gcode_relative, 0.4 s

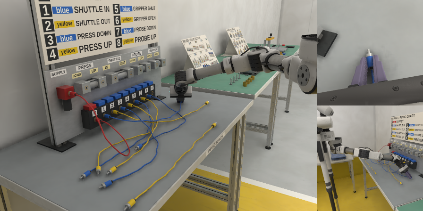R 886 -380 16, 35 -61 -71, -87 -49 0, 14. Base. Camera 231 880 488, 50 -80 -33, -85 -53 -3

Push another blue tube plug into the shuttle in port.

G91 G1 X-3.9 Y6.1 Z37.6 A0.0 B0.1 C0.6 S0.0
